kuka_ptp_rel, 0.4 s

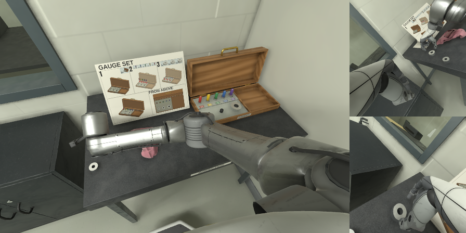R joints 53 5 -72 84 16 -74 69, 606 181 56, 3 1 -100, 94 34 3, 36, tips 13 15 134, 16 86 135, 7 47 81, -11 43 72. L joints -32 90 13 130 72 -36 12, 450 471 190, 3 -2 -100, -91 42 -4, 0, tips 17 -39 135, 17 -61 136, 7 -47 80, -11 -44 71. Torso joints 837. Base. Head -18 50. Camera 128 -20 671, 61 -20 -77, -31 -95 0

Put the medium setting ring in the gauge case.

R: PTP_REL {A1 -0.74, A2 -0.28, A3 -0.53, A4 -1.15, A5 -0.77, A6 1.17, A7 0.16}
R: GRIP(35.2)
